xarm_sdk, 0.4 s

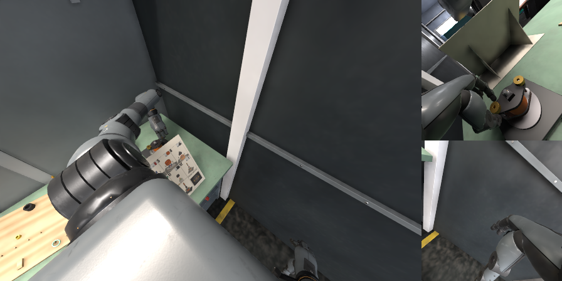R 294 -197 834, 1 1 -100, 100 0 1, 96, tips 17 -13 122, 29 106 123, 6 107 125, -18 107 121. L 328 617 900, 0 -6 -100, 22 97 -6, 17, tips 17 -23 123, 26 -69 125, 6 -44 75, -13 -40 67. Base. Head 40 52. Camera 109 49 1543, 48 40 -78, 64 -77 0
right.set_servo_cartesian([293.8, -197.0, 834.0, 179.6, -0.5, 90.0])
right.set_gripper_position(850)
right.move_thumb(16.8, -12.8, 121.9)
right.move_index(29.1, 106.0, 123.5)
right.move_middle(5.6, 107.0, 124.6)
right.move_ring(-18.0, 106.8, 121.1)
left.set_servo_cartesian([328.1, 617.1, 900.0, -176.6, 0.7, 167.5])
left.set_gripper_position(148)
left.move_thumb(16.9, -23.3, 123.5)
left.move_index(25.5, -69.2, 125.2)
left.move_middle(5.6, -43.8, 74.9)
left.move_ring(-13.1, -40.3, 66.6)
base.move(0.0, 0.0, 0.0)
head.move(40.0, 51.6)

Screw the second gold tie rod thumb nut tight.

right.set_servo_cartesian([293.3, -196.9, 834.3, 179.6, -0.4, 90.0])
right.move_thumb(16.8, -12.7, 121.9)
right.move_index(29.1, 105.9, 123.5)
left.set_servo_cartesian([327.6, 619.8, 899.8, -176.7, 1.1, 200.8])
left.set_gripper_position(146)
left.move_thumb(16.7, -22.6, 123.7)
left.move_index(25.1, -69.0, 124.3)
left.move_middle(5.6, -43.8, 75.0)
left.move_ring(-13.2, -40.3, 66.7)
